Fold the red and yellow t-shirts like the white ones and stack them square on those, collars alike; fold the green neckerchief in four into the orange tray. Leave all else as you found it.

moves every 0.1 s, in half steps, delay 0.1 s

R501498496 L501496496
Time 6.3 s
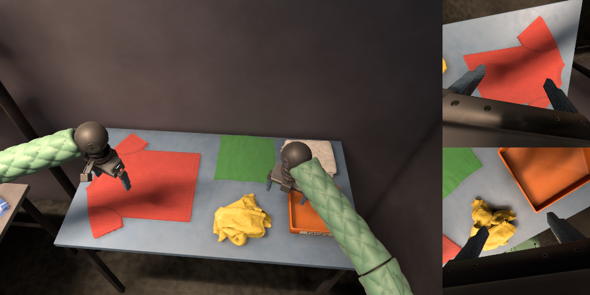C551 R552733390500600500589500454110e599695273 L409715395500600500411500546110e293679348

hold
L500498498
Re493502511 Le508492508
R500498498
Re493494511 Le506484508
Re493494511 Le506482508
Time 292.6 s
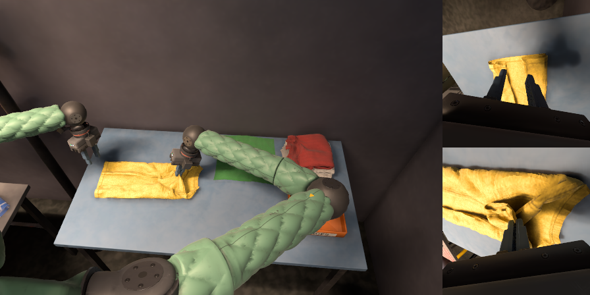C551 R453763434461591488588541522003e571691361 L370747441507597479544516588036e265669380

R500508508500500510500
hold
hold
hold
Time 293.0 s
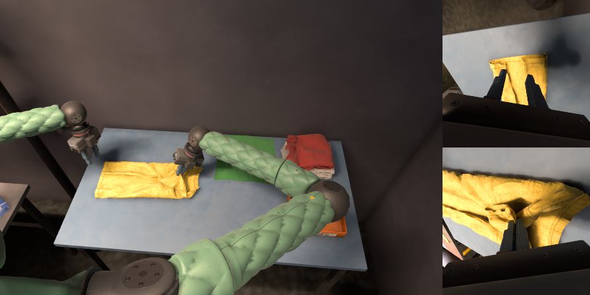C551 R453764435455589488586547522003e572693360 L370747441507597479544517588036e265669380

R499498498
hold
R499498498500500502500
R497500497501500506500
R497502495501502511500
R498504493501502513500
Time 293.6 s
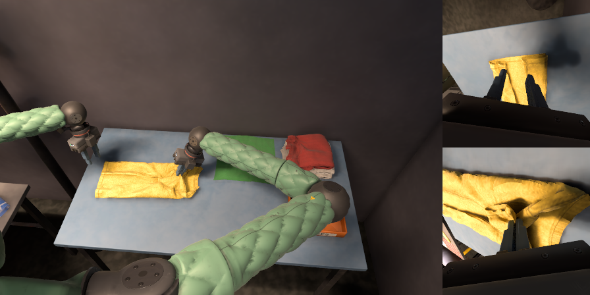C551 R453765435454588488585548522003e572693359 L370747441507597479544517588036e265669380

R497502495501500511500
R497502497502500509500
hold
hold
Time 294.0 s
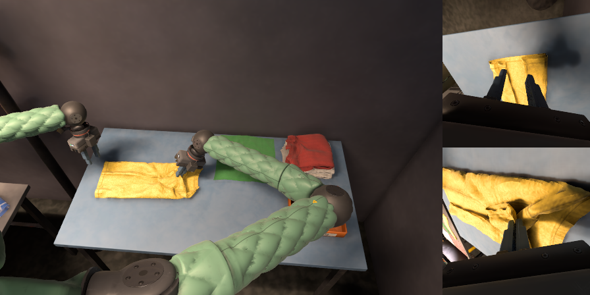C551 R453766435447584489581554522003e574694357 L370747441507597479544516588036e265669380

hold
R495492497500500500509
R493488496500500500517
R493488496
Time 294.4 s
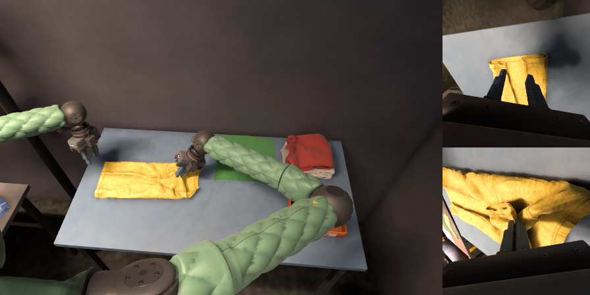C551 R452766434446583489580555522003e574694357 L370747441507597479544517588036e265669380

R493492496500500500509
R493494496
R497494497
R512490501
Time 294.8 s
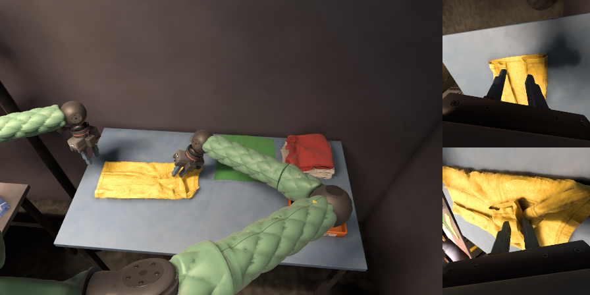C551 R451765434446583489580555522022e573694357 L370747441507597479544517588036e265669380

R528484503
R531478501500500498500
R527470500501502496503
R519464498502502490503
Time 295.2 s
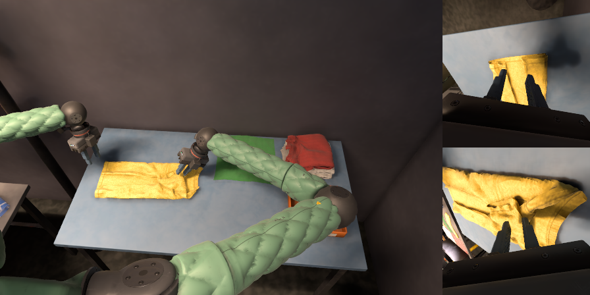C551 R456762435446584489581555522022e575692355 L370747441507597479544517588036e265669380

R514462495504504484500
R508460494505504481500e496478516
R505462495504504483500e494482517
R503474497503502488500
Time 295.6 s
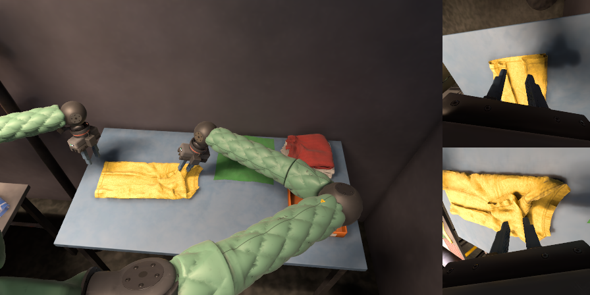C551 R459754434456589493587545521025e577687354 L370747441507597479544517588036e265669380

hold
hold
hold
R485482492504504493503 L499496504500508498500
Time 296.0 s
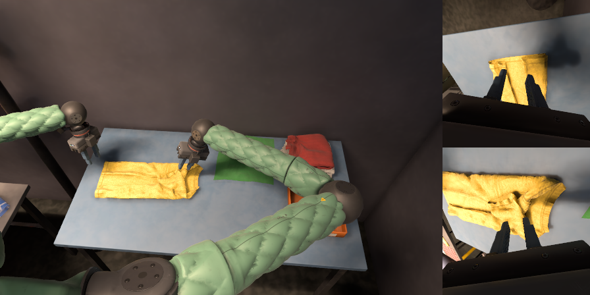C551 R460752434459591494589541520025e577685355 L370747441507597479544517588036e265669380

R472468489506508485507 L500496510500518498503
R456460485507512479500 L500498516501528496500e525502516
R444456484508514477504 L500498518501534494500
R436462482510514478500 L500496516501536494500
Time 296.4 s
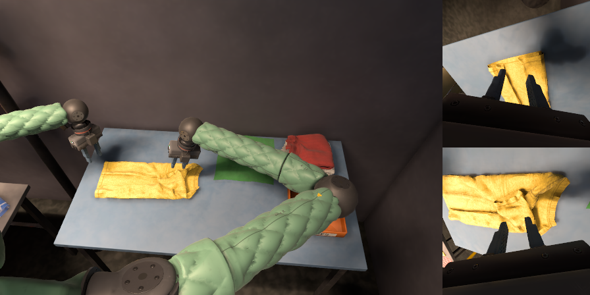C551 R455747433467595499593532517032e575685359 L370747444506597478554516582039e267669381

R431472481509512480500 L501498515501538494500
R427482480508512483500 L501498511501538494500
R424492481510510486504 L500498508501536494500
R418496480509510488500e429520571 L502498507499536494500e523504514
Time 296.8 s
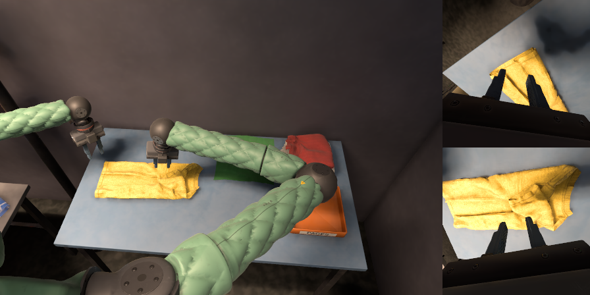C551 R439741429483598509598516508039e565687372 L371747448503597477578512562039e270670383

R416498479509510490500 L503500505499536494503
R415502479507508489500 L505502505501536494500
R409504478506508491500 L505502503499538494500
R406502481508508494500 L505502503499536494500
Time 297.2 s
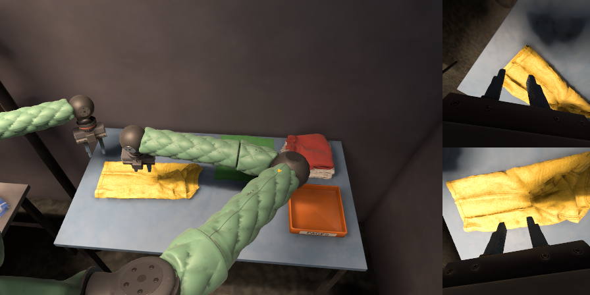C551 R420742425492599515600507502039e549692386 L372748450501597476592508538042e273670385

R405504483508508494503e402524562 L506504501499534494500
R405504485506506493500e396518561 L506506499501532494500
R406506489505506495500e396520553 L506506499501530494500
R407514492505508495500e398524545 L507506498499526496500
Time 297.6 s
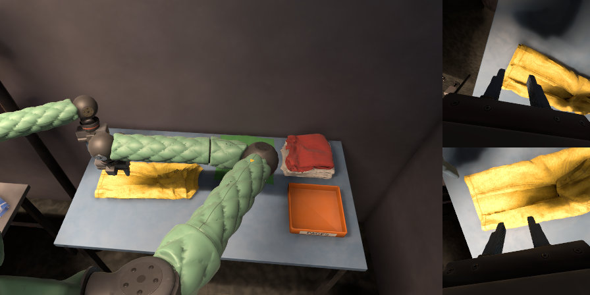C551 R400743422498598520600502497042e529696399 L373750450500597476599503513042e275672386

R409520494505506497500 L507506498499524496500
R410528496505506497500 L507508498501522496500
R416534498 L507510496501520496500e517506508
R436532499502504499500 L507508496500514498500e518510509
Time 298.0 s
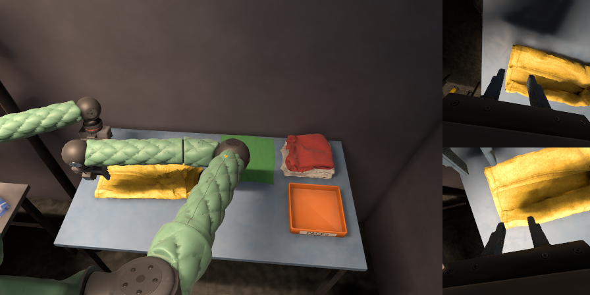C551 R381749421502597524600500491042e507702408 L375752450498597476600500495042e277673387

R459524498 L505504495e513512505
R482510500
hold
L502496499
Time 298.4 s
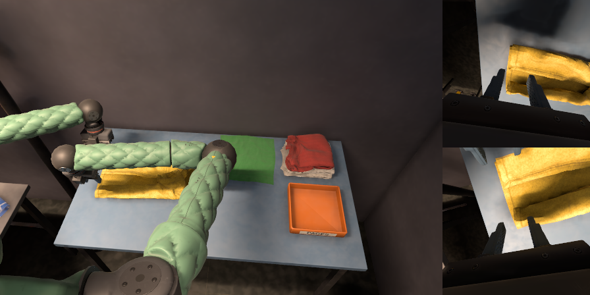C551 R373754422503597524600499490042e497706410 L375754450498597476600500491042e278674387

hold
hold
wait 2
R502496499 L502496499
hold
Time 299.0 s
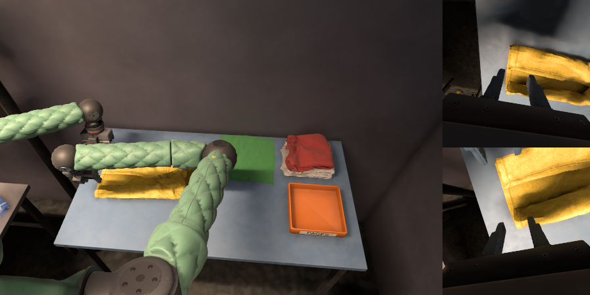C551 R373754422503597524600500490042e497705410 L376754450498597476600500491042e278674387

hold
L500498498
R500498498
R499498498 L497498497
R493498494500498500500 L491496496 B501500498
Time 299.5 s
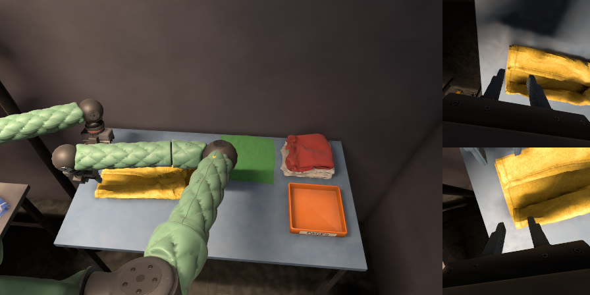C551 R373754422503597524600500490042e497705410 L376754450498597476600500491042e279674388

R485498492 L485496492 B501499495
R480498491500498500500 L478498490500498500500 B502498492
R476496488500496500500 L470498488500496500500 B502497490
R468496486500494500500 L464496487500494500500 B503497488
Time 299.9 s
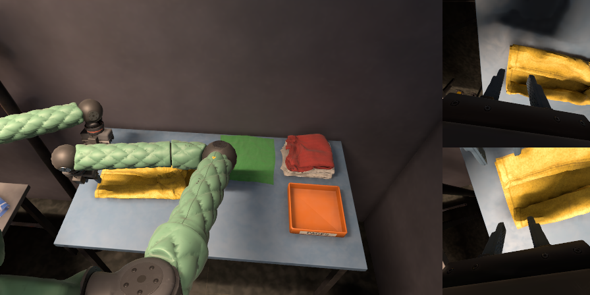C551 R373754422503597524600499490042e497706410 L375754450498597476600500490042e278674388

R463498483500494500500e463502507 L459496484500494500500e469502484 B503497486
R457498481500494500500e461500509 L451498482500494500500e465500481 B504496484
R454496478500492500500 L447498481500492500500e463502476 B504495482
R452498478500492500500 L443498480500492500500 B504495480
